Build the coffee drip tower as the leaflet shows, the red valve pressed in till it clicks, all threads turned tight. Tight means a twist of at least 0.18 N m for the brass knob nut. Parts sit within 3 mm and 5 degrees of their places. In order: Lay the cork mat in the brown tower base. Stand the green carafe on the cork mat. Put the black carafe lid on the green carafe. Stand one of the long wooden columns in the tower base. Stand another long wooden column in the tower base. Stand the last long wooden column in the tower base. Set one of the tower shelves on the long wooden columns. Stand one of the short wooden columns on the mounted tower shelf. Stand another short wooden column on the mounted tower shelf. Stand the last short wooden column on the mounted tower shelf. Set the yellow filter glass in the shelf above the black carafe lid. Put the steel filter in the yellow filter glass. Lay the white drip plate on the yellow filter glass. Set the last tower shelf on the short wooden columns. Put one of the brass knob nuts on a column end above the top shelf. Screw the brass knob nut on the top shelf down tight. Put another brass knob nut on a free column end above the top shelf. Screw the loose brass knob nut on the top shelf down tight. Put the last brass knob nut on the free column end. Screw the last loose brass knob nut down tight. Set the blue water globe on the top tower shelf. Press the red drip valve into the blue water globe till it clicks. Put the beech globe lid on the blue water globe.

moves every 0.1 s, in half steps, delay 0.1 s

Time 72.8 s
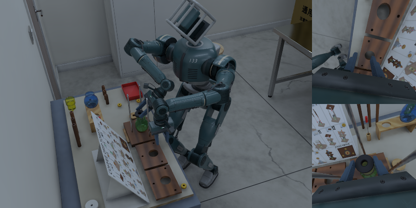C538 R463779584428565476469501595053e458713650 L495781530501600500406501467039e564730557

R507514507
R503512503501500499500
R500512500
R500510500
R500510500
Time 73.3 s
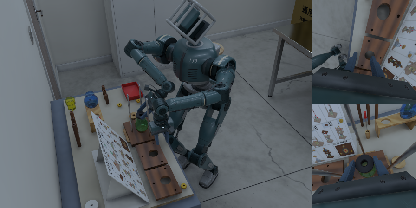C538 R464782585428565477469500595053e458715649 L495781530501600500405501467039e564730557

R500510500
hold
hold
R500502500500500500512
hold
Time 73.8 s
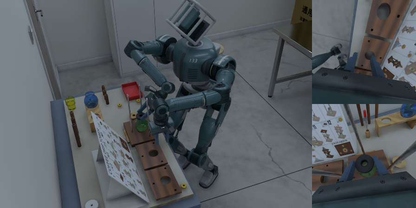C538 R465784585428565476469501595054e458716648 L495781530501600500405501467039e564730557

hold
R500500500
R503498500
R514488505
R527474509
R538458512500498500500
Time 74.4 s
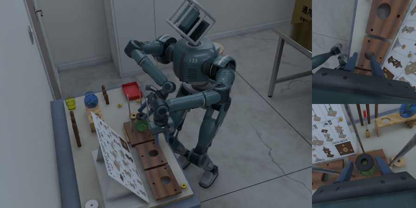C538 R467782585428565476469501595065e459715648 L495781530501600500405501467039e564730557

R543442513499494501473
R534422510500492503500e517452519
R520406508500492503500
R497400500499492501500
R476402494497492503500
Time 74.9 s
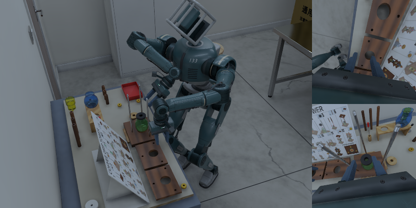C538 R475762588429564471463501593042e463705652 L495780530501600500405501467039e564730557

R456406488499492504500
R443410487499490504500
R428422492499490504500
R416434495497490503500
R408450498497490503500
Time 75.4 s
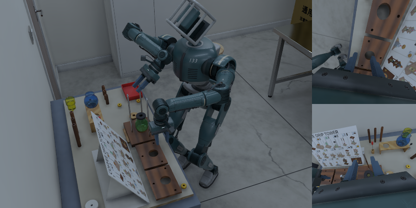C538 R462740585429561465456501590038e456697665 L495781530501600500405501467039e564730557

R401464503499490504500
R397478507499492504500
R394488510497492503500e458516553
R396500511497492503500
R394508510499492501500
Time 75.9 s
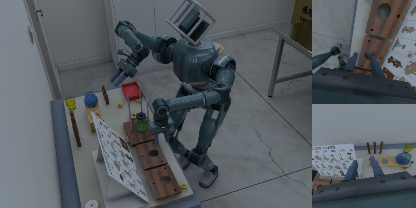C538 R434731586431559458448501586038e444700679 L495781530501600500405501467039e564730557

R394520504
R400530498
R412544488499500501500
R425556481
R444568469e491532475
